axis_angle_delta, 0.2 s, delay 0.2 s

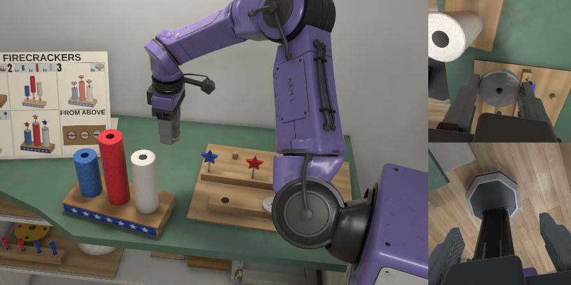R 325 -108 362, 0 0 -100, 0 -100 0, 94. L 361 610 226, 0 0 -100, 99 14 0, 49. Base. Camera -399 226 894, 73 26 -64, 36 -93 3

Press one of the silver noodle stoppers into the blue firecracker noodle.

right rotation: -0.86 0.38 -0.34 0.1
left position: -2.1 10.0 5.7; rotation: -0.03 0.06 -1.00 2.2; gripper: 3.9
base: 0.0 0.0 0.0
